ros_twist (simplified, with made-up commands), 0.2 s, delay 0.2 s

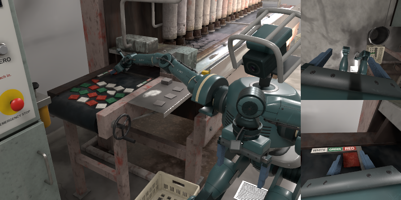R -13 -998 825, 4 -83 -55, -94 -22 26, 54. L 395 132 930, 0 0 -100, 0 -100 0, 110. Base. Camera 955 395 1433, -61 -66 -44, -73 68 -2

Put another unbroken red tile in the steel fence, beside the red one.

right_twist: {linear: {x: 0.096, y: 0.033, z: 0.044}, angular: {x: 0.03, y: -0.04, z: 0.13}}
right_gripper: {position: 0.057}
left_twist: {linear: {x: 0.000, y: 0.000, z: 0.000}, angular: {x: 0.00, y: 0.00, z: 0.00}}
left_gripper: {position: 0.110}
cmd_vel: {linear: {x: 0.000, y: 0.000}, angular: {z: 0.00}}
